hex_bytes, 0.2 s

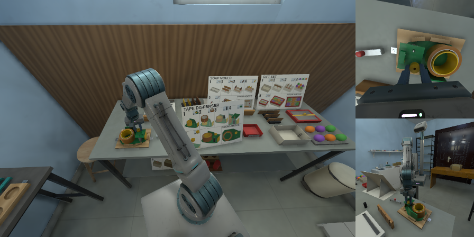R -274 645 518, 0 100 1, -96 0 -27, 25. Base. Head -25 46. Camera 731, 0 72 70, 100 0 0

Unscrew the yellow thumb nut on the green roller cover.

7FF7FB7FE7FE8052EDFF6800800800800800
